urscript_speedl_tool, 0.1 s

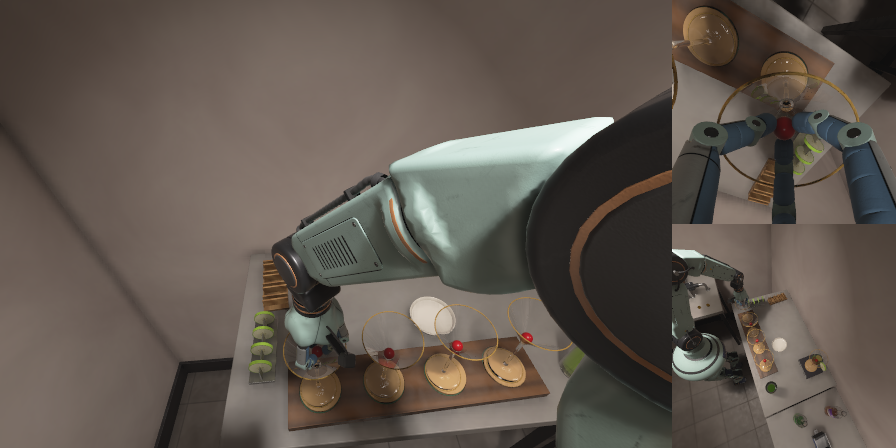R -35 546 270, 0 100 0, -100 0 -8, 17, tips 0 -16 146, 15 8 146, -14 8 147. Base. Camera 751, 0 66 75, 100 0 0

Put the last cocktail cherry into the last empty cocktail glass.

speedl(in_tool([0.000, 0.000, 0.000, 0.00, 0.00, 0.00]), a=5)
rq_move(230)
set_thumb([0.000, 0.000, 0.010])
set_index([0.010, 0.010, 0.010])
set_middle([-0.010, 0.010, 0.010])
set_base([0.000, 0.000, 0.00])
